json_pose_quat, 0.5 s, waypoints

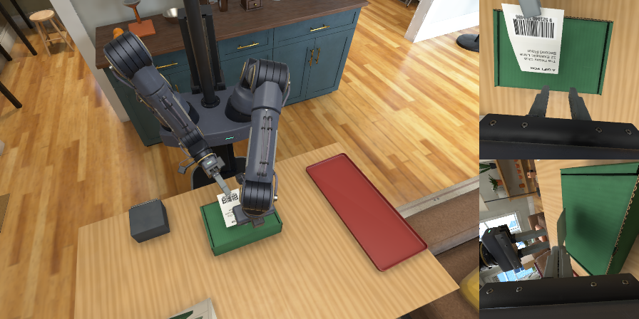R 475 20 171, 77 41 -48, -49 -9 -87, 0. L 580 85 157, -20 -4 -98, -19 98 -1, 32. Base. Camera 924 43 901, -62 4 -78, 15 99 -6
{"right": {"position": [0.475, 0.020, 0.171], "rotation": [0.454, -0.704, 0.497, -0.227], "gripper": 0.000}, "left": {"position": [0.580, 0.085, 0.157], "rotation": [0.103, 0.094, -0.990, 0.012], "gripper": 0.032}, "base": [0.000, 0.000, 0.000]}

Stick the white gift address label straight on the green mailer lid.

{"right": {"position": [0.475, 0.020, 0.162], "rotation": [0.455, -0.704, 0.497, -0.227]}, "left": {"position": [0.595, 0.045, 0.154], "rotation": [0.102, 0.094, -0.990, 0.013]}}
